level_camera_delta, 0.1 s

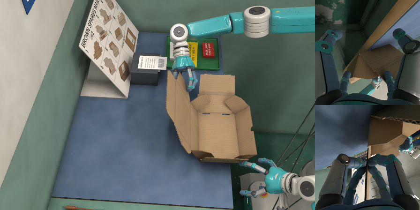R 108 941 854, 13 54 -83, 38 -80 -47, 3, tips 0 -8 117, 9 0 117, 0 8 117, -10 0 117. L 308 1004 535, -57 65 51, -56 15 -81, 115, tips 0 64 123, 64 0 123, 0 -63 123, -64 0 123. Base. Camera 1821, 0 77 64, 100 0 0

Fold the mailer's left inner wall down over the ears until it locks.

R507498500501500509497t500512491i479500484m500479484r522500483 L501494519494491503502t500501500i501500500m500499500r497500500 B500500500
